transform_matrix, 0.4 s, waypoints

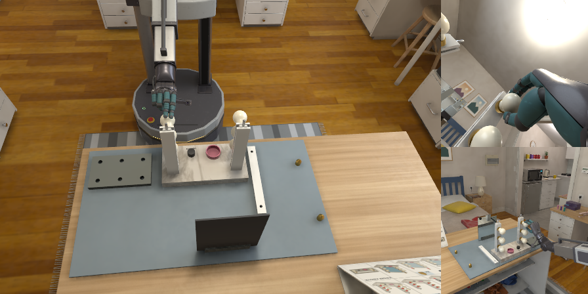R 816 47 243, 100 -1 -6, 6 16 99, 36, tips 14 18 122, 24 68 123, 7 69 123, -8 28 66, -17 31 57. Base. Camera 1414 148 973, -56 6 -83, 4 100 5
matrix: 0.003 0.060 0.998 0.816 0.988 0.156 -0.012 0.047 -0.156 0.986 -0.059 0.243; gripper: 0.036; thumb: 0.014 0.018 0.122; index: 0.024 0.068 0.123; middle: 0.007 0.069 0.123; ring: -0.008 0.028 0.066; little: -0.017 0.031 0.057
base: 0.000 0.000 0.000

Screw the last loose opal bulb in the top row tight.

matrix: 0.018 0.096 0.995 0.817 0.752 -0.657 0.050 0.045 0.659 0.747 -0.084 0.242; gripper: 0.021; thumb: 0.019 0.051 0.110; index: 0.021 0.052 0.119; middle: 0.005 0.052 0.117; ring: -0.008 0.029 0.063
